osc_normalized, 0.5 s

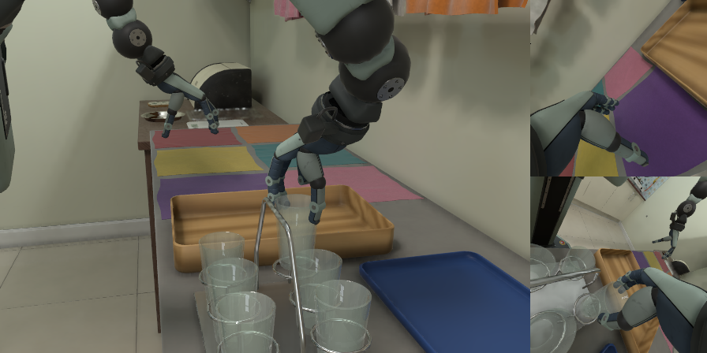R 446 -195 123, 0 0 -100, -25 97 0, 47, tips 13 10 104, 20 69 105, 5 70 105, -8 35 47. L 433 237 138, 0 0 -100, -100 0 0, 81, tips 13 10 103, 18 -89 104, 3 -89 105, -11 -90 102. Base. Camera 175 -711 342, 39 87 -29, 91 -40 0

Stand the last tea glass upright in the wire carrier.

[0.000, 0.002, -0.077, 0.000, 0.000, 0.000, 0.20, 0.000, 0.000, 0.000, 0.000, 0.000, 0.000, 0.000, 0.000, 0.000, 0.000, 0.000, 0.000, 0.000, 0.000, 0.000, 0.000, 0.000, 0.000, -1.00, 0.000, 0.000, 0.000, 0.000, 0.000, 0.000, 0.000, 0.000, 0.000, 0.000, 0.000, 0.000, 0.000, 0.000, 0.000]
